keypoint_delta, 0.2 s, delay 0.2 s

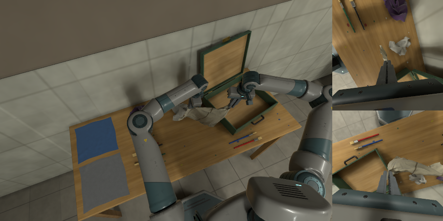R 358 887 596, -6 99 13, -99 -7 8, 7. L 112 886 595, -7 98 16, -15 -17 97, 2. Base. Camera 1168, -3 84 54, 100 4 0

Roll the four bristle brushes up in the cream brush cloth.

R511494479494498506503498509 L503495524494494523493499514 B500500500
